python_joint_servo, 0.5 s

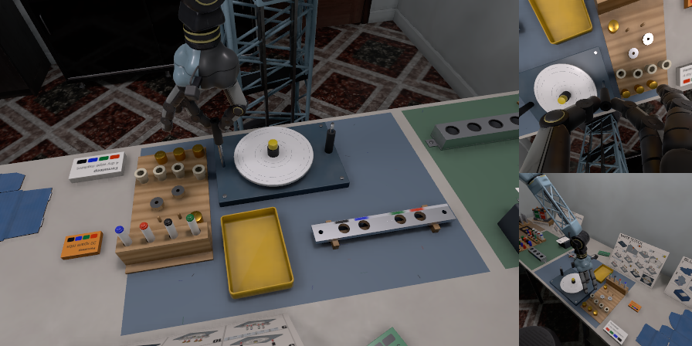R joints 0 37 -44 125 43 33 46, 471 -324 161, -2 -5 -100, -52 -85 5, 14, tips 0 -20 175, 30 95 176, 0 18 178, -30 95 176. Torso joints 602. Base. Camera 1010 -391 620, -62 18 -77, 34 94 -6
arm.servo_j([0.007, 0.647, -0.766, 2.182, 0.745, 0.580, 0.805])
arm.gripper.move(0.014)
arm.move_thumb(0.000, -0.020, 0.175)
arm.move_index(0.030, 0.095, 0.176)
arm.move_middle(0.000, 0.018, 0.178)
arm.move_ring(-0.030, 0.095, 0.176)
torso.move(0.602)
base.move(0.000, 0.000, 0.000)

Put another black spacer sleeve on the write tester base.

arm.servo_j([0.026, 0.662, -0.741, 2.183, 0.766, 0.560, 0.789])
arm.gripper.move(0.000)
arm.move_thumb(0.000, -0.012, 0.173)
arm.move_middle(0.000, 0.007, 0.173)
arm.move_ring(-0.030, 0.094, 0.176)
